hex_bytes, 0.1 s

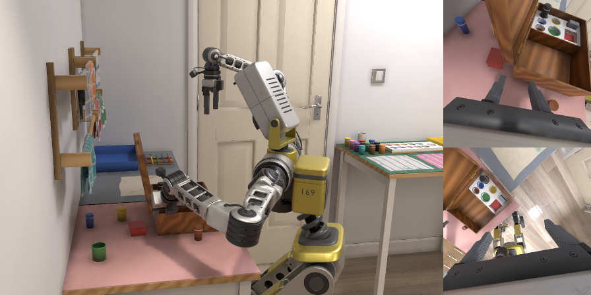R -35 339 1902, 0 100 0, 27 0 96, 110. L -177 611 1483, -25 72 65, 94 1 35, 48. Base. Camera 716, 0 25 97, 100 -2 0

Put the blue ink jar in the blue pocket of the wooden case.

8008008008008008000007ED70785085D8357A4910800800800
